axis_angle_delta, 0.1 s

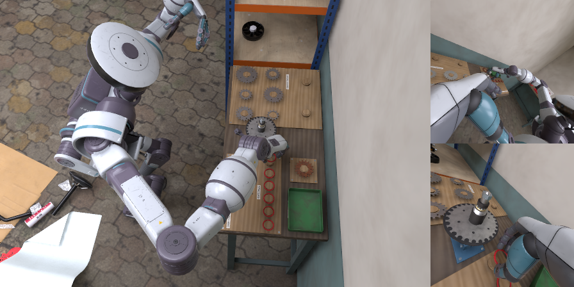R 690 -64 869, 0 1 -100, 78 63 1, 35, tips 21 28 154, 34 82 155, 9 84 154. L 297 269 1151, -40 -86 -31, -92 35 20, 119, tips 21 14 152, 30 -130 154, 6 -130 154. Base. Camera 604 -826 2341, -9 47 -88, 99 14 -2

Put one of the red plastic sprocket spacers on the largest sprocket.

right position: 0.0 0.0 4.8; rotation: -0.05 0.09 0.99 1.8; gripper: 2.1; thumb: 0.2 0.5 -0.1; index: 0.0 -0.3 -0.1; middle: 0.0 -0.1 0.0
left position: -0.1 0.0 0.0; thumb: 0.0 0.0 0.0; index: 0.0 0.0 0.0; middle: 0.0 0.0 0.0
base: 0.0 0.0 0.0
